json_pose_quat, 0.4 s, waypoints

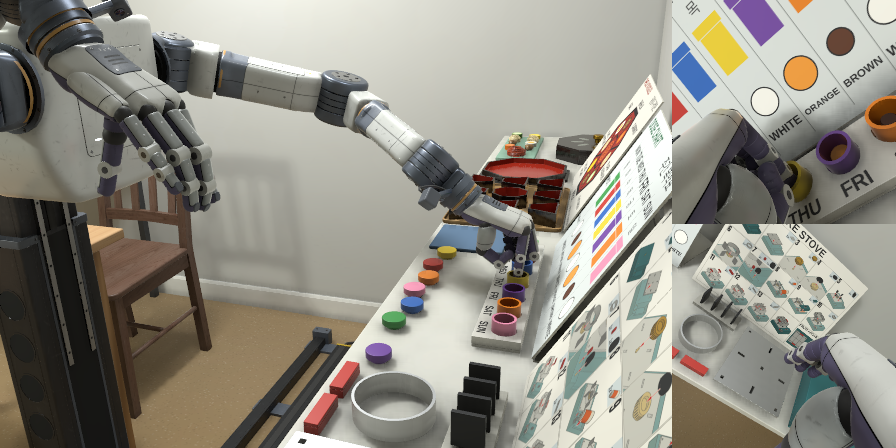R 460 -333 301, 0 0 -100, 100 0 0, 96, tips 15 -12 123, 21 106 124, 4 106 125, -13 107 122, -28 104 102. L 741 164 32, 22 0 -98, -98 0 -22, 0, tips 21 -44 80, 17 -48 125, 6 -44 74, -10 -40 66, -22 -39 59. Base. Camera 848 -796 459, -38 87 -33, 92 38 -5
{"right": {"position": [0.460, -0.333, 0.301], "rotation": [0.000, -0.707, -0.707, 0.000], "gripper": 0.096, "thumb": [0.015, -0.012, 0.123], "index": [0.021, 0.106, 0.124], "middle": [0.004, 0.106, 0.125], "ring": [-0.013, 0.107, 0.122], "little": [-0.028, 0.104, 0.102]}, "left": {"position": [0.741, 0.164, 0.032], "rotation": [0.079, -0.703, 0.702, -0.079], "gripper": 0.000, "thumb": [0.021, -0.044, 0.080], "index": [0.017, -0.048, 0.125], "middle": [0.006, -0.044, 0.074], "ring": [-0.010, -0.040, 0.066], "little": [-0.022, -0.039, 0.059]}, "base": [0.000, 0.000, 0.000]}

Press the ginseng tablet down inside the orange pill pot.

{"left": {"position": [0.745, 0.163, 0.065], "rotation": [0.013, -0.708, 0.706, -0.009], "middle": [0.006, -0.043, 0.075], "little": [-0.022, -0.038, 0.060]}}
